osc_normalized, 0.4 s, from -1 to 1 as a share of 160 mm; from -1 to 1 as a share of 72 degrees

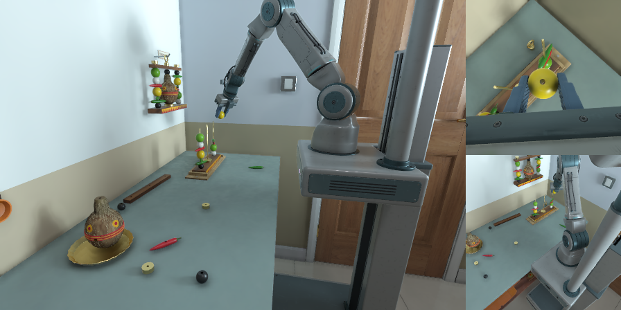R 558 -393 274, 43 -37 -83, -65 -76 0, 37. Base. Camera 229 862 434, 20 -94 -28, -98 -21 1

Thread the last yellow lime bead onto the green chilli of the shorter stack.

[0.309, -0.290, -0.101, -0.002, 0.000, 0.129, 0.44, 0.000, 0.000, 0.000]
